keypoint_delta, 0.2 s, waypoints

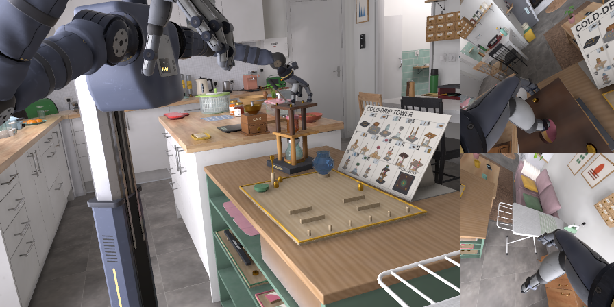R -60 -3 524, 0 100 0, 97 0 -25, 96, tips 15 -12 123, 21 106 124, 4 106 125, -13 107 122, -28 104 102. L 302 212 1675, -1 100 -1, -90 -1 -44, 64, tips 16 -6 124, 24 -85 125, 6 -85 126, -10 -42 56, -22 -41 51. Base. Camera 496, -2 24 97, 100 9 0

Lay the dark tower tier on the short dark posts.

R500500500 L500498499492500497506500504t500504500i500495500m500495500r500501502l500501501 B500500500
